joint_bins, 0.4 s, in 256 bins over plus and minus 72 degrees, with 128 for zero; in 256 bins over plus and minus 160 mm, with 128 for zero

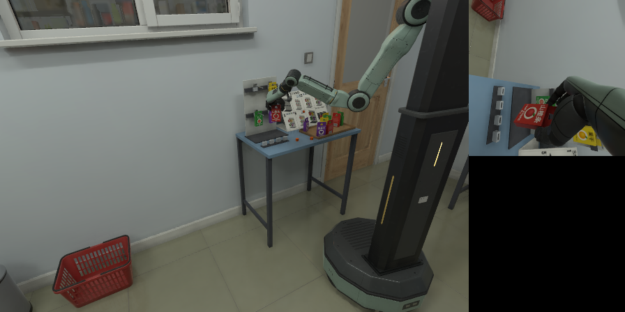R joints -61 19 98 -33 -80 -13, 481 459 251, 48 -35 -80, 57 82 -2, 33, tips 19 21 149, 19 92 150, 8 53 77, -13 51 67. Torso joints 783. Base. Camera -875 985 622, 89 -16 -43, -21 -98 -8

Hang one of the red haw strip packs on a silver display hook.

145 132 142 175 129 71 41 128 128 128 128 128 128 128 129 127 128 128 128 128 128 128 128
